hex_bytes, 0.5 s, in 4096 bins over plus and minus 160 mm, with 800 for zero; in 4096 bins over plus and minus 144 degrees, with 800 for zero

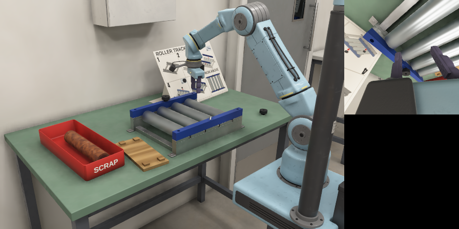R 91 440 1398, 1 100 1, 28 1 -96, 56. Base. Camera 589, 0 38 93, 100 1 0

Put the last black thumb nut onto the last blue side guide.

DBC9BC8227FF7FD553396800800800
